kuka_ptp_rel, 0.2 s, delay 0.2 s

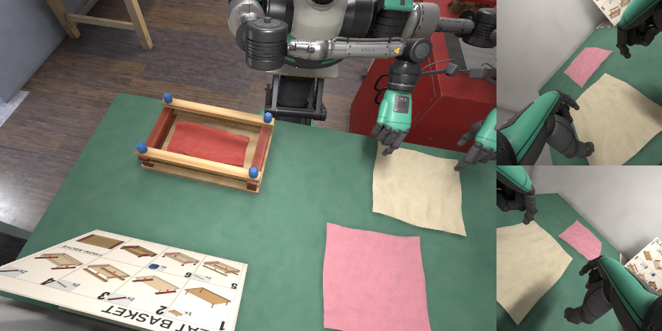R joints 124 -10 -89 87 71 -94 96, 454 199 931, 0 -1 -100, 100 -2 0, 47, tips 15 4 124, 15 89 125, 6 44 74, -10 40 66, -21 39 59. L joints 124 97 -91 115 97 -69 -2, 485 393 932, 0 0 -100, -93 36 0, 47, tips 15 -5 124, 15 -89 125, 7 -44 75, -10 -40 66, -22 -39 59. Torso joints 131. Base. Camera 890 -133 1511, -48 -4 -88, -10 100 1

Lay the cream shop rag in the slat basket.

R: PTP_REL {A1 0.01, A2 0.13, A3 0.03, A4 0.19, A5 0.00, A6 -0.01, A7 0.07}
L: PTP_REL {A1 0.03, A2 -0.01, A3 0.04, A4 0.11, A5 -0.06, A6 -0.05, A7 0.12}
L: GRIP(47.3)
SET_base({forward 17.0, left 19.1, turn_left -0.01})
